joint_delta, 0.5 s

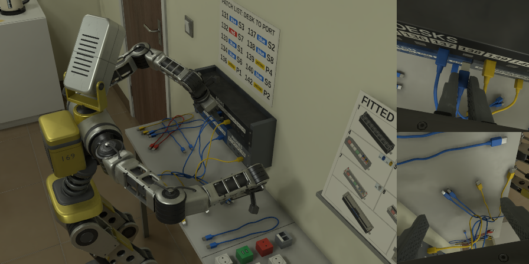R joints 102 80 -105 87 124 -83 -85, 413 -389 186, 2 53 -85, -100 3 0, 100. L joints 111 3 -97 82 82 -82 -100, 514 -57 289, 50 0 -87, 0 -100 0, 14. Torso joints 376. Base. Camera -209 -1341 1245, 37 73 -57, 89 -45 0

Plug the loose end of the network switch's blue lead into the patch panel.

L491498500469497511460486 B500500500
